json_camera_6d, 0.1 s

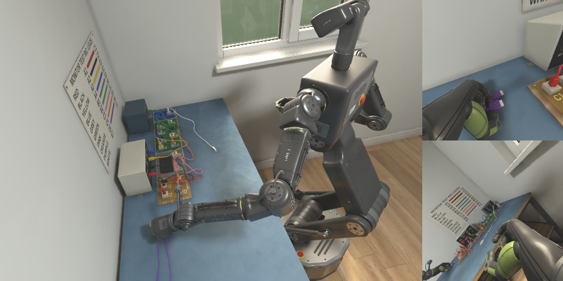R 365 -159 1329, -67 58 -46, -72 -39 57, 9, tips 18 30 106, 18 64 108, 7 44 74, -10 40 66, -21 39 60. L -183 336 1009, -1 44 90, 98 -18 10, 7, tips 18 -31 106, 18 -62 109, 6 -44 64, -10 -41 58, -21 -40 52. Base. Camera 898, -9 -76 -65
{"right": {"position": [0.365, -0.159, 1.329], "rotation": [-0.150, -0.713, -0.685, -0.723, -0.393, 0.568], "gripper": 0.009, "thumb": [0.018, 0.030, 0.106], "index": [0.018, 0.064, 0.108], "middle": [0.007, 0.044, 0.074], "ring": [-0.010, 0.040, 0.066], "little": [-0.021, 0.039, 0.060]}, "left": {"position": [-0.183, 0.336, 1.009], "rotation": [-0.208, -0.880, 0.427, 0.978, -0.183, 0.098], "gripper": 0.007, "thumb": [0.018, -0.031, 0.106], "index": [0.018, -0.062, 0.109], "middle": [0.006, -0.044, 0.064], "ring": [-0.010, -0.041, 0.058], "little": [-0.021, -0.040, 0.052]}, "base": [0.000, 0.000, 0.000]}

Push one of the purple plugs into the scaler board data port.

{"right": {"position": [0.365, -0.159, 1.329], "rotation": [-0.150, -0.714, -0.684, -0.723, -0.392, 0.569], "gripper": 0.009, "thumb": [0.018, 0.030, 0.106], "index": [0.018, 0.064, 0.108], "middle": [0.007, 0.044, 0.075], "ring": [-0.010, 0.040, 0.066], "little": [-0.021, 0.039, 0.059]}, "left": {"position": [-0.165, 0.310, 0.987], "rotation": [-0.211, -0.881, 0.423, 0.978, -0.189, 0.093], "gripper": 0.000, "thumb": [0.019, -0.046, 0.099], "index": [0.021, -0.046, 0.099], "middle": [0.006, -0.045, 0.063], "ring": [-0.010, -0.042, 0.056], "little": [-0.021, -0.041, 0.052]}, "base": [0.000, 0.000, 0.000]}
